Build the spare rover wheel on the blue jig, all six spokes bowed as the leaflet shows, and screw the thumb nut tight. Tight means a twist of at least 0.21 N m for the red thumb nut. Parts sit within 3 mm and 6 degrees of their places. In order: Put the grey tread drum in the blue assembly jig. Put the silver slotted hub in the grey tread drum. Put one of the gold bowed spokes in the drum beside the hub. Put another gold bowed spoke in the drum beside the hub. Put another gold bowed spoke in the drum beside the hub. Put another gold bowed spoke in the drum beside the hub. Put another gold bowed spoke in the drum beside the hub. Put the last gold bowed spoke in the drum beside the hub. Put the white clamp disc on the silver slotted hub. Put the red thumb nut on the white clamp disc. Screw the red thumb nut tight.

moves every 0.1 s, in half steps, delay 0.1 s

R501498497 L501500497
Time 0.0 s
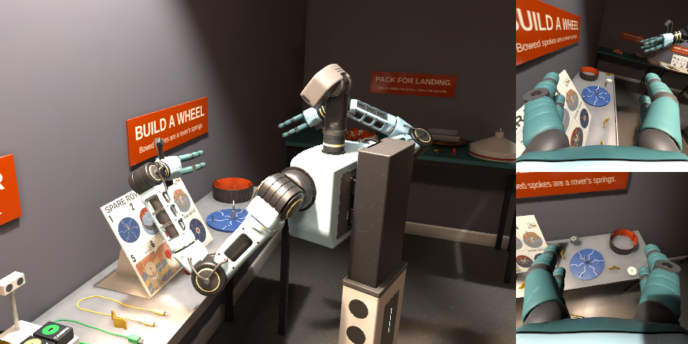C518 R530594685423550541547500588112t519434631i519566631m481566631r481434631e641600655 L441602589526507596595479476112t519566631i519434631m481434631r481566631e471658519

E495507
E484520
R502500499 L502498499 E476530
E478527
hold
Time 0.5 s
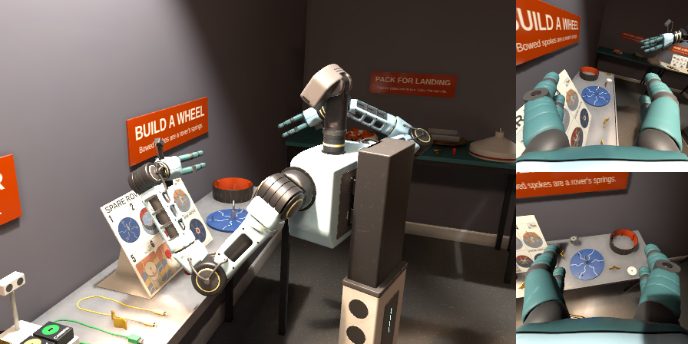C518 R530594685423550541547500588112t519434631i519566631m481566631r481434631e641599656 L441602589526507596595479476112t519566631i519434631m481434631r481566631e471658518

hold
hold
hold
hold
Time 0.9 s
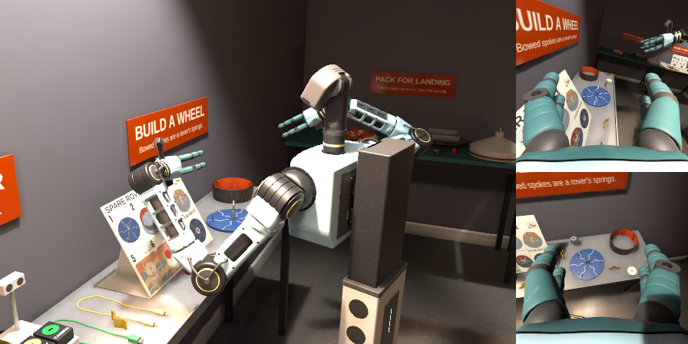C518 R530594685424550541547500588112t519434631i519566631m481566631r481434631e641599656 L441602589526507596595479476112t519566631i519434631m481434631r481566631e471658519

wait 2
R503492498 L500494497
R503480498e500482500 L500482497e500482500
R500464497e500464500 L500466497e500466500
R500450497e498450501 L503448498e500450500
R500438497e495446506 L503436498e496442501
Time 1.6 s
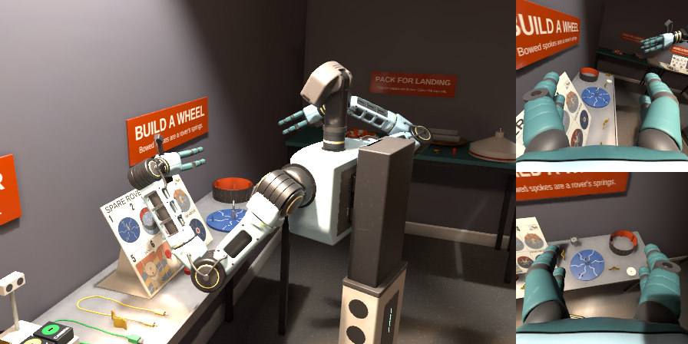C518 R530590685423550541547500588112t519434631i519566631m481566631r481434631e641597656 L441599589526507596595479476112t519566631i519434631m481434631r481566631e471655519

R503434498e495446506 L503434498e494440502
R502438499e498446504 L502440499e496444501
R500444497e498448501 L500446497e498448501
R500448497e498448501 L500448497e500448500
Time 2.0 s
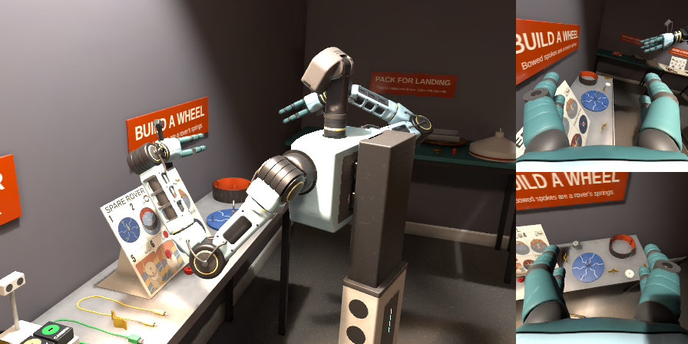C518 R530578685424550541547500588112t519434631i519566631m481566631r481434631e640586657 L441587589526507596595479476112t519566631i519434631m481434631r481566631e470643519

R500448497e500448500 L500448497e502448499
R500448497e502446499 L502448499e502448499
R503448498e502448499 L502448499e502448499
R503446498e500448500 L502446499e500448500
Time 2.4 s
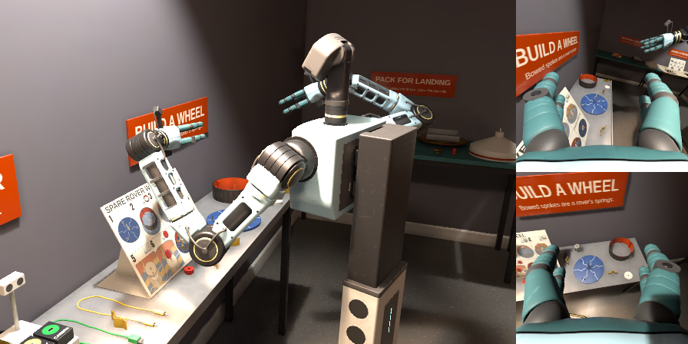C518 R530570685424550541547500588112t519434631i519566631m481566631r481434631e640577656 L441578589526507596595479476112t519566631i519434631m481434631r481566631e470634519

R502448499e500448500 L500448497e501448502
R500456497e504446495 L502456496e507452500
R500472497e505460494 L502472496e509466499
hold
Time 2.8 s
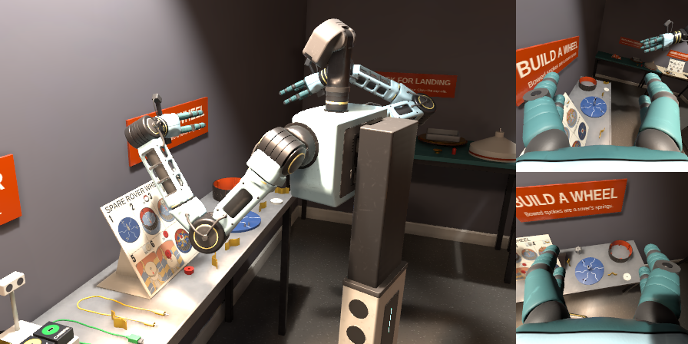C518 R530562685423550541547500588112t519434631i519566631m481566631r481434631e640568656 L441571589526507596595479476112t519566631i519434631m481434631r481566631e471626519

hold
hold
hold
L502496499502500499500
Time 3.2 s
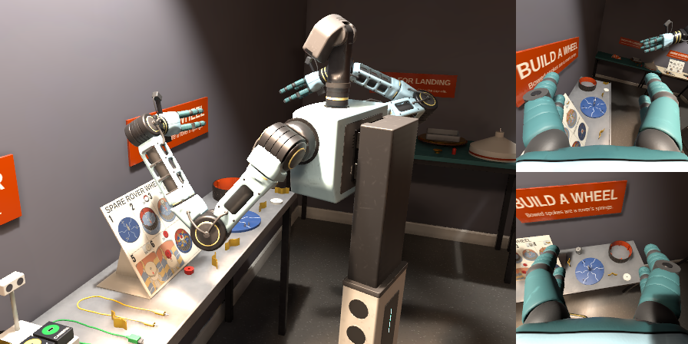C518 R530562685423550541547500588112t519434631i519566631m481566631r481434631e641567655 L441570589526507596595479476112t519566631i519434631m481434631r481566631e471626518

L503494498502500493500
L509486496507502483500
L512478493512504466500e512508499
L517466490517508448500e516512495
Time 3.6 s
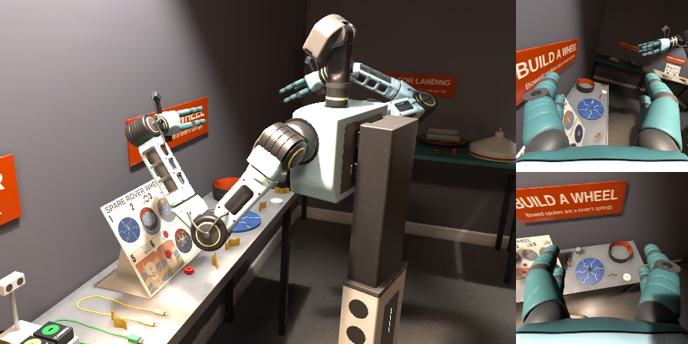C518 R530562685423550541547500588112t519434631i519566631m481566631r481434631e641567655 L442568589528502596592472474112t519566631i519434631m481434631r481566631e472627519

L517456483522514432500e522516494
L517446473526520414500e532522496
L513438461532526398500e539526496
L504434445535536381500e546530496
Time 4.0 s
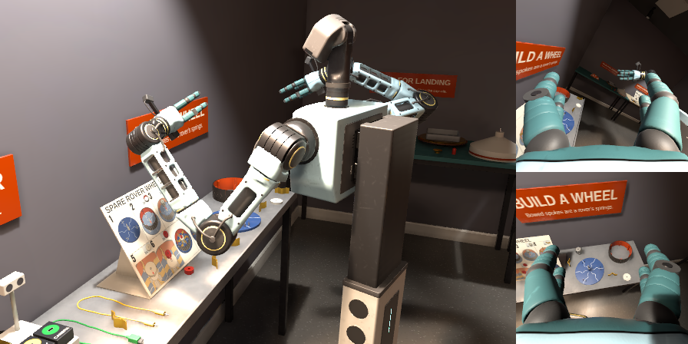C518 R530562685423550541547500588112t519434631i519566631m481566631r481434631e641567655 L445561586531479593573443463112t519566631i519434631m481434631r481566631e475628518

L490432428540548367500e552530494
L471436410543564355500e560530494
L450446390549578346500e567530493
L430464373557594340500e571530493
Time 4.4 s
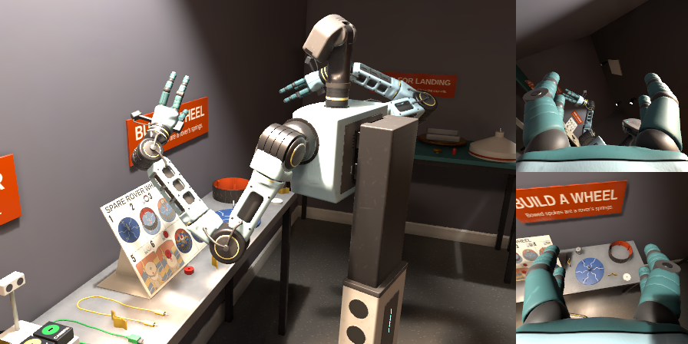C518 R530562685423550541547500588112t519434631i519566631m481566631r481434631e641567656 L442549573522438575502423436112t519566631i519434631m481434631r481566631e483633516

L409490361568608339500e579528492
L393522353581622340500e583524492
L382558348596630343500e587520491
L386594343613636353500e594518493
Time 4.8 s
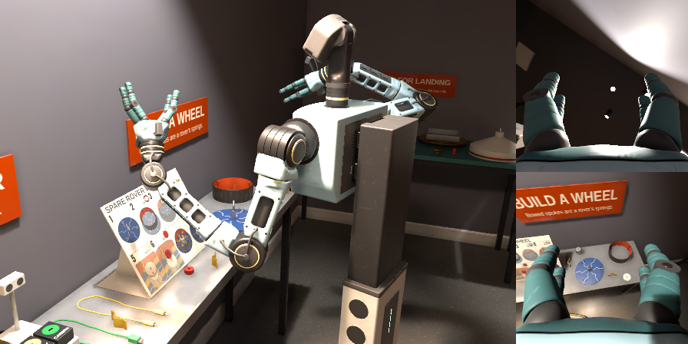C518 R530562685423550541547500588112t519434631i519566631m481566631r481434631e641567656 L423548546477410537409506458112t519566631i519434631m481434631r481566631e499638513

L406622333634636368500e604514496
L436640327654628385500e614506501
L455660343660612394500e615498498
L454678390638584390500
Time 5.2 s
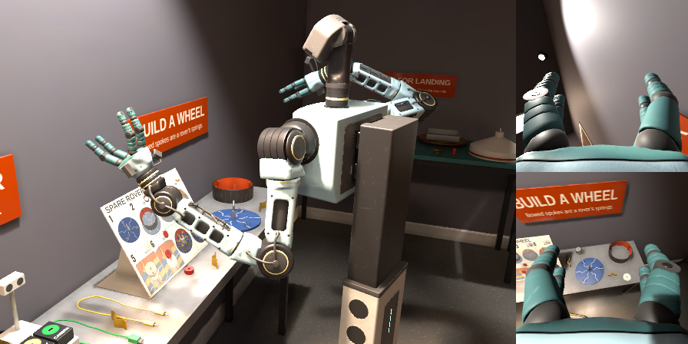C518 R530562685423550541547500588112t519434631i519566631m481566631r481434631e641568656 L409567521434425508436562546112t519566631i519434631m481434631r481566631e512640511

L448694439597556385500e563488471
L453700465560532382500e537486459
L473700460541510383500e524484451
L502692444535492388500e516482451
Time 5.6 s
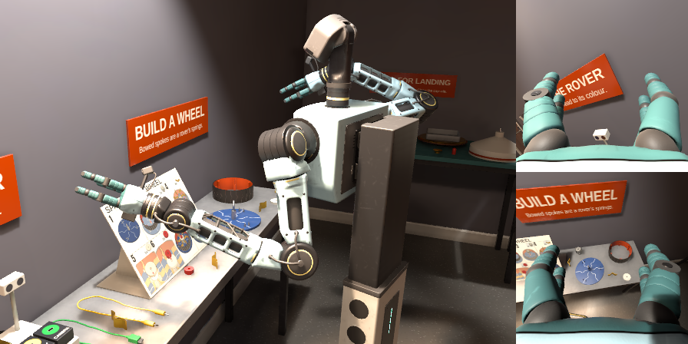C518 R530562685423550541547500588112t519434631i519566631m481566631r481434631e641567656 L400600510402479506496544590112t519566631i519434631m481434631r481566631e525638506

L529674432532478398500e514482451
L551652424529468407500e510480453
L565628423524460418500e505480456
L571606424519456427500e505482462
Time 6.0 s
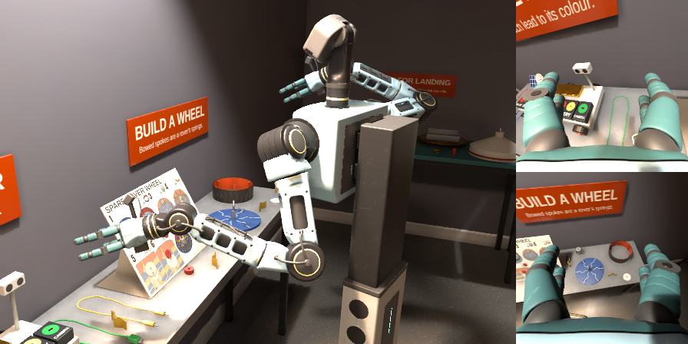C518 R530562685423550541547500588112t519434631i519566631m481566631r481434631e641568656 L405631498407536496506524597112t519566631i519434631m481434631r481566631e528635497

L571584428512456439500e501484467
L567562436511458450500e499486471
L558546448506464461500e500488476
L548530460503470470500e497490480
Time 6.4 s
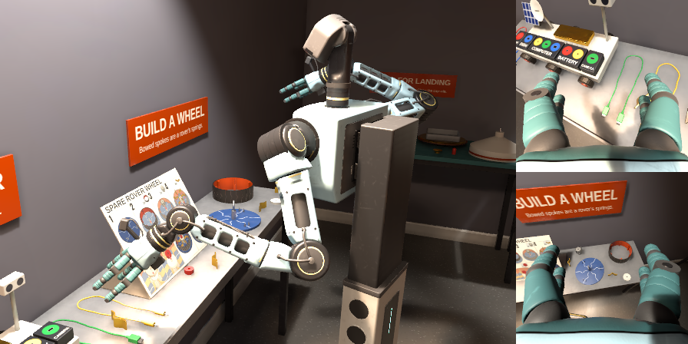C518 R530562685423550541547500588112t519434631i519566631m481566631r481434631e641567656 L417646486428566480488517598112t519566631i519434631m481434631r481566631e530632492

L534518473500480480500e498494487
L518508484502488489500e497496492
hold
hold
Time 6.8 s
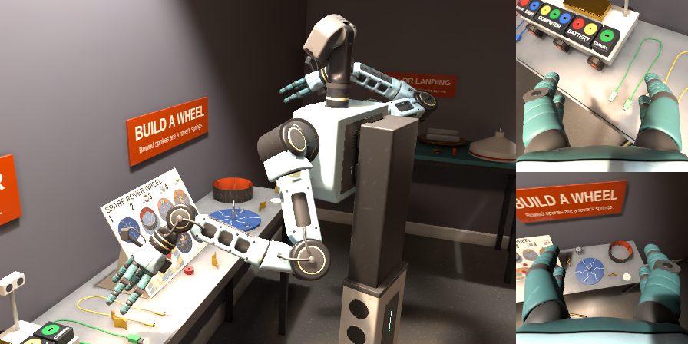C518 R530562685423550541547500588112t519434631i519566631m481566631r481434631e641567656 L423649482438574473479517596112t519566631i519434631m481434631r481566631e530630489

hold
hold
R494500495495500504500
R481506484483496507500
R458514466462494515500e486490518
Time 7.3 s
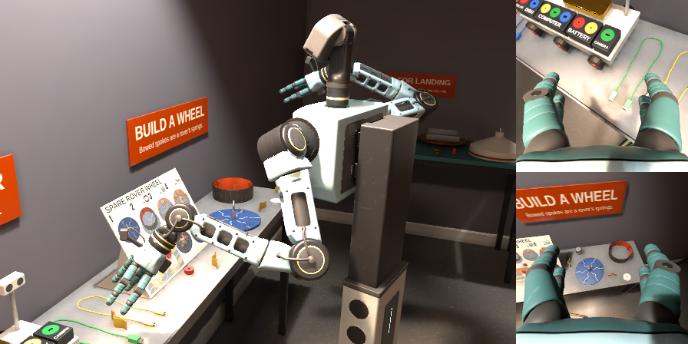C518 R530562684423550540547501588112t519434631i519566631m481566631r481434631e641567656 L423649481439574473478517596112t519566631i519434631m481434631r481566631e529630489

R436520445438492523500e482484526
R416524425411492530500e471482536
R403524407381494534500e461486545 L500502500
R396520395349498533500e448494555
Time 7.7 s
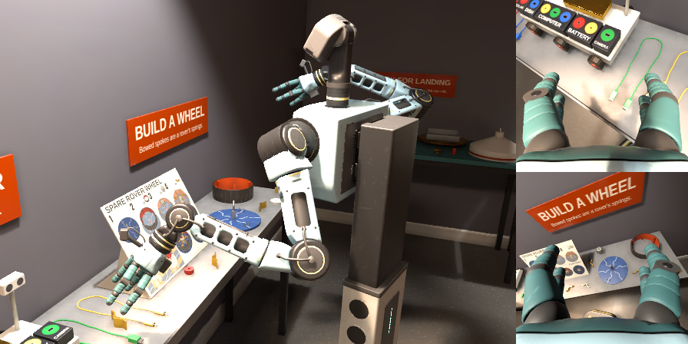C518 R521565676416550522542533584112t519434631i519566631m481566631r481434631e637565660 L423649482439574473478517596112t519566631i519434631m481434631r481566631e529630489

R394512394319506530500e439500559
R394504409290514521500e431516562
R396500439266524512500e428532560
R401510480245534500500e427552556
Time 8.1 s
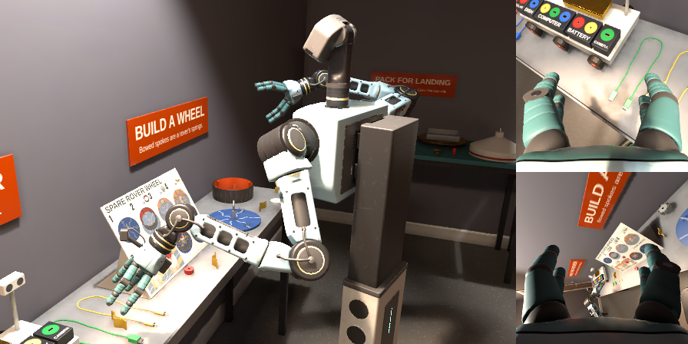C518 R502567658408534481531594515112t519434631i519566631m481566631r481434631e628565670 L423649482439574473478517596112t519566631i519434631m481434631r481566631e529630489

R405538529229542487500e429568545
R416586571220552479500e436590531
R432648604217564471500e446606517 L502498499
R459710614220576469500e460618499
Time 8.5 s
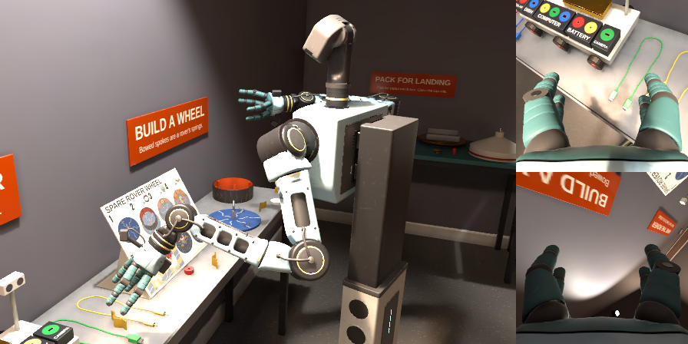C518 R486571659402498478522513403112t519434631i519566631m481566631r481434631e615575678 L423650482439574473478517596112t519566631i519434631m481434631r481566631e529631489

R493746599234588474500e471622481
R525746571255598483500e480624465
R548716542283608490500
R562678517310612497500
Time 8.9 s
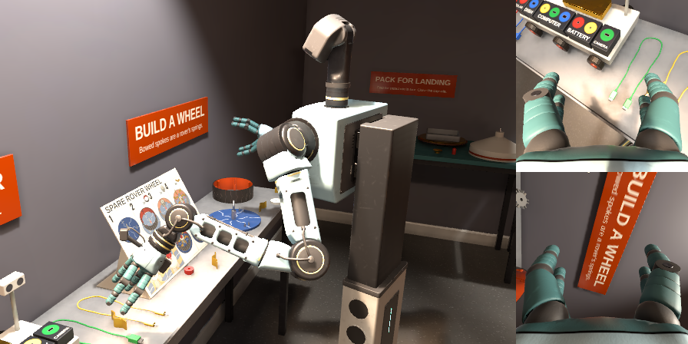C518 R481608678404515522482402490112t519434631i519566631m481566631r481434631e610595677 L423649482439574473478517596112t519566631i519434631m481434631r481566631e529630489

R572646500338610499500
R577624486364602497500e492596431
R578606478391590493500e496580434
R570584474415574492500
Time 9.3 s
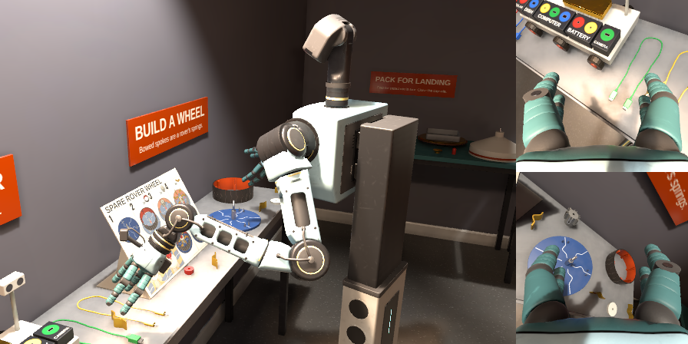C518 R494639680429556543514452587112t519434631i519566631m481566631r481434631e608616664 L423650482439574473478517596112t519566631i519434631m481434631r481566631e529631489

R555560477440556492500
R537536483464536494500
R519518491482518496500
hold
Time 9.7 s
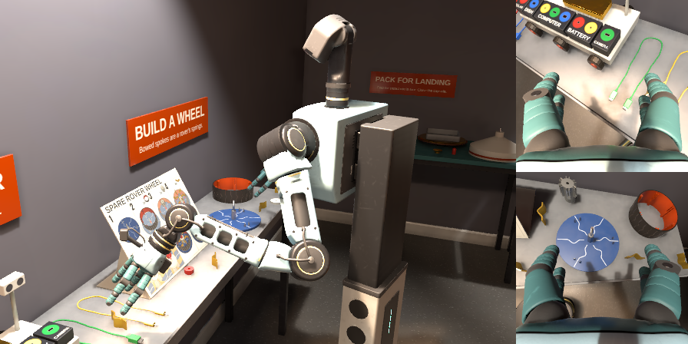C518 R503649676444572540539481590112t519434631i519566631m481566631r481434631e609621659 L423649482439574473478517596112t519566631i519434631m481434631r481566631e529630489

hold
R502500499
hold
hold
hold
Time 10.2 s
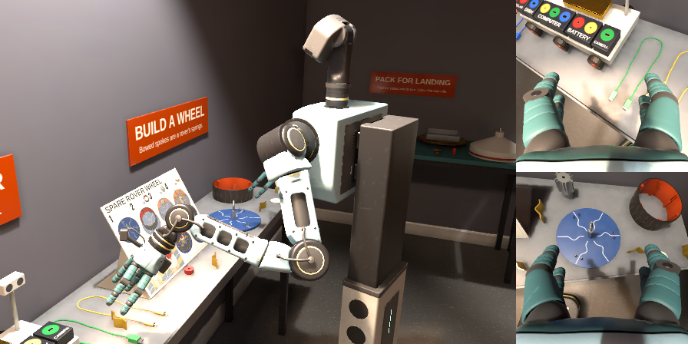C518 R503649676446574539541483589112t519434631i519566631m481566631r481434631e608622658 L423649482439574473478517596112t519566631i519434631m481434631r481566631e529630489

hold
R503498498
hold
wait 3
B504498504
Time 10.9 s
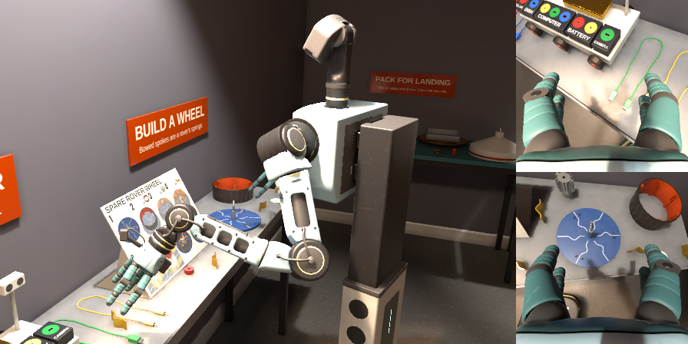C518 R503649676446574539541483589112t519434631i519566631m481566631r481434631e609622658 L423649482439574473478517596112t519566631i519434631m481434631r481566631e529630489

B514493514
B528487528
R497504510499500498500 B540482540
B549479549
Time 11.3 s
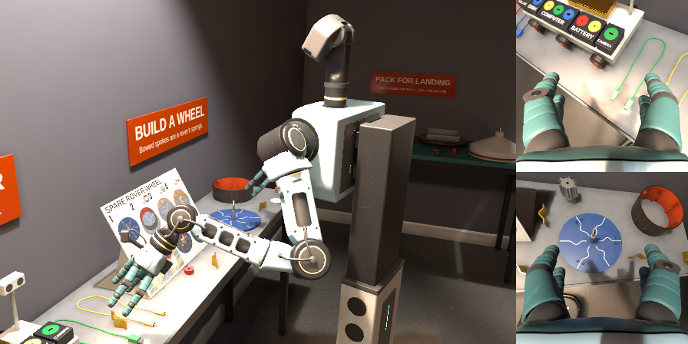C518 R497648677444574538538482591112t519434631i519566631m481566631r481434631e602622665 L424649480440574471475516595112t519566631i519434631m481434631r481566631e529630493

R495504508 B555477554
B556477555
B552478551
B543481544
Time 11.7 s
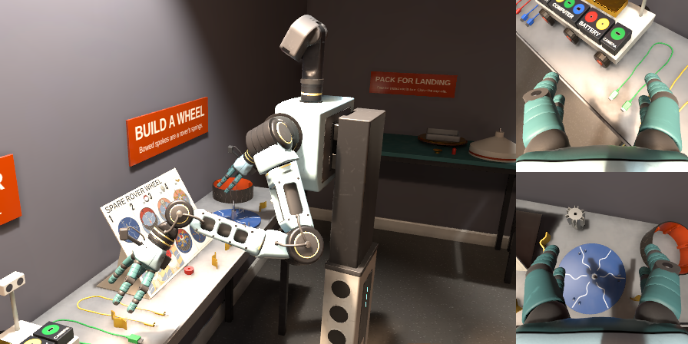C518 R462650689439574527522483596112t519434631i519566631m481566631r481434631e565622695 L424649482446574461459517590112t519566631i519434631m481434631r481566631e526630512

L504500494500500500500 B532486533
B519492519
L506500494
hold
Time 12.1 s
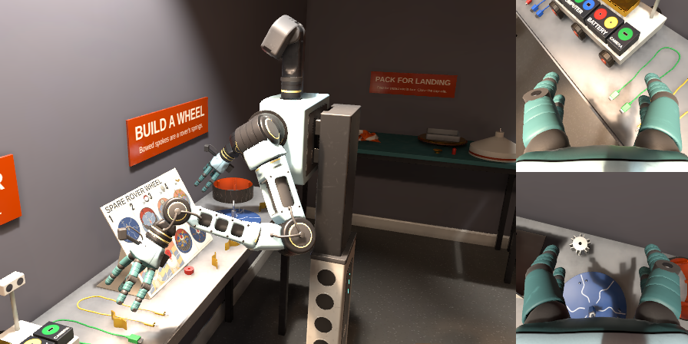C518 R445650691437575522514483598112t519434631i519566631m481566631r481434631e552622703 L424649482449574456452518586112t519566631i519434631m481434631r481566631e524630519

hold
hold
hold
hold
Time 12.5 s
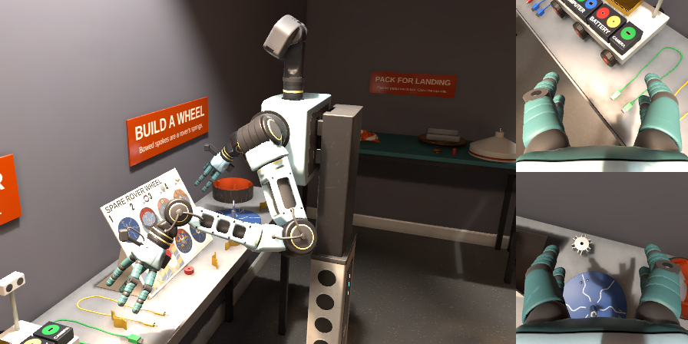C518 R446649690437574522514482597112t519434631i519566631m481566631r481434631e551622703 L425649481449574457452517586112t519566631i519434631m481434631r481566631e524630519

R500500500
hold
hold
hold
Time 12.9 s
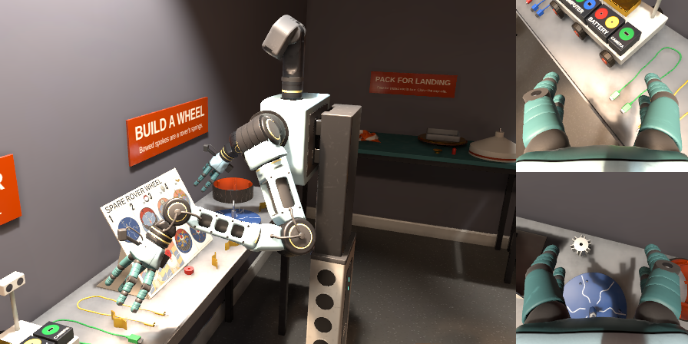C518 R446649690437574522514483597112t519434631i519566631m481566631r481434631e551622703 L424649481449574457452517586112t519566631i519434631m481434631r481566631e524631519

hold
R507500514500502500500t500504500i500495500m500495500r500505500
R515502531498504501500t500512500i500488500m500488500r500512500
R528504560496508501500t500512500i500488500m500488500r500512500
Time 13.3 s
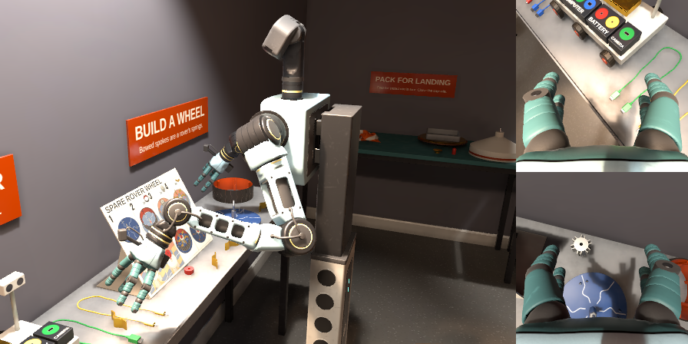C518 R446649691437574522514482597112t519435631i519565631m481565631r481435631e551622703 L424650481449574457452517586112t519566631i519434631m481434631r481566631e524631519

R537504582495512504500t500511500i500489500m500489500r500511500
R547506602495514504500t500511500i500489500m500489500r500511500e566442525
R553506613495516504500t500511500i500489500m500489500r500511500e567440521
R554508617497518503500t500511500i500489500m500489500r500511500e563446512
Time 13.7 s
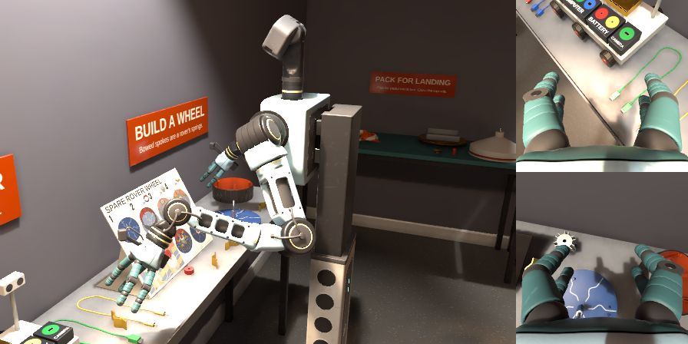C518 R451650703437574524520486597085t519450631i519551631m481551631r481449631e560615707 L424650481449574457452517586112t519566631i519434631m481434631r481566631e524630519

R553508619497518503500t500511500i500489500m500489500r500511500e558458501
R553508619497518503500t500511500i500489500m500489500r500511500e551466495
R553506619496518506500t500511500i500489500m500489500r500511500e543474491
R555508619496518506500t500512500i500489500m500488500r500511500
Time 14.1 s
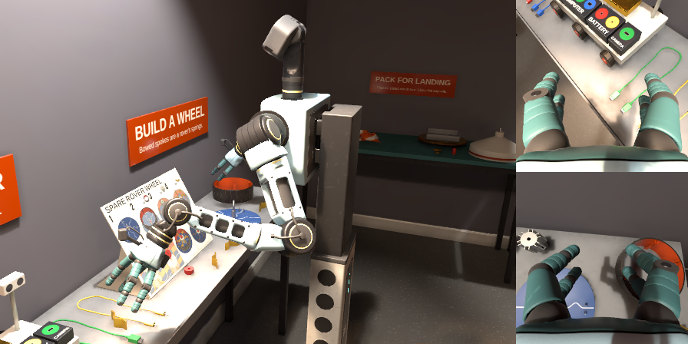C518 R460652723438574528529489595058t519464631i519538632m481538632r481462632e570607708 L424649481449574457452517586112t519566631i519434631m481434631r481566631e524630519

R555508619496518506500t500512500i500488500m500488500r500512500
R555508619497518503500t500506499i500489499m500489499r500511499
R553508619497518503500t500504499i500494499m500494499r500506499e513484500
R553506619496518506500t500503499i500496499m500496499r500504499e506480506
